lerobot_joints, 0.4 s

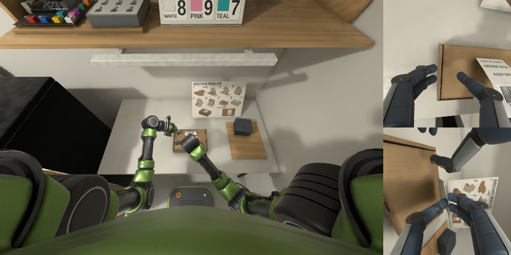R joints -42 -5 113 -10 -96 40, 476 9 180, 82 0 -58, 58 1 82, 0, tips 0 -6 145, 12 8 146, -12 7 146. L joints 0 0 103 48 -90 91, 505 119 136, 21 -14 -97, -2 -99 14, 37, tips 0 27 145, 12 -27 146, -12 -27 147. Torso joints 735. Base. Head 0 60. Camera 99 0 924, 50 0 -87, 0 -100 0
{"right_j1.pos": -42.3, "right_j2.pos": -5.3, "right_j3.pos": 112.6, "right_j4.pos": -10.4, "right_j5.pos": -96.3, "right_j6.pos": 39.6, "right_grip.pos": 0, "right_thumb_x.pos": 0.0, "right_thumb_y.pos": -6.0, "right_thumb_z.pos": 144.8, "right_index_x.pos": 11.5, "right_index_y.pos": 7.5, "right_index_z.pos": 146.2, "right_middle_x.pos": -11.5, "right_middle_y.pos": 7.1, "right_middle_z.pos": 146.1, "left_j1.pos": -0.2, "left_j2.pos": -0.1, "left_j3.pos": 103.2, "left_j4.pos": 48.0, "left_j5.pos": -90.3, "left_j6.pos": 91.1, "left_grip.pos": 30, "left_thumb_x.pos": 0.0, "left_thumb_y.pos": 27.4, "left_thumb_z.pos": 145.5, "left_index_x.pos": 11.5, "left_index_y.pos": -26.9, "left_index_z.pos": 146.4, "left_middle_x.pos": -11.5, "left_middle_y.pos": -26.8, "left_middle_z.pos": 146.7, "t1.pos": 735.4, "forward.pos": 0.0, "left.pos": 0.0, "turn_left.pos": 0.0, "pan.pos": -0.1, "tilt.pos": 59.9}

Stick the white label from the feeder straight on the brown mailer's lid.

{"right_j1.pos": -41.7, "right_j2.pos": -5.0, "right_j3.pos": 107.5, "right_j4.pos": -10.4, "right_j5.pos": -91.7, "right_j6.pos": 39.3, "right_grip.pos": 0, "right_thumb_x.pos": 0.0, "right_thumb_y.pos": -1.6, "right_thumb_z.pos": 143.3, "right_index_x.pos": 11.5, "right_index_y.pos": 1.3, "right_index_z.pos": 143.6, "right_middle_x.pos": -11.5, "right_middle_y.pos": 0.6, "right_middle_z.pos": 143.2, "left_j1.pos": -0.2, "left_j2.pos": -0.1, "left_j3.pos": 103.3, "left_j4.pos": 48.0, "left_j5.pos": -90.3, "left_j6.pos": 91.1, "left_grip.pos": 29, "left_thumb_x.pos": 0.0, "left_thumb_y.pos": 26.5, "left_thumb_z.pos": 145.0, "left_index_x.pos": 11.5, "left_index_y.pos": -27.3, "left_index_z.pos": 146.6, "left_middle_x.pos": -11.5, "left_middle_y.pos": -25.9, "left_middle_z.pos": 147.2, "t1.pos": 735.4, "forward.pos": 0.0, "left.pos": -0.1, "turn_left.pos": 0.0, "pan.pos": -0.1, "tilt.pos": 59.9}
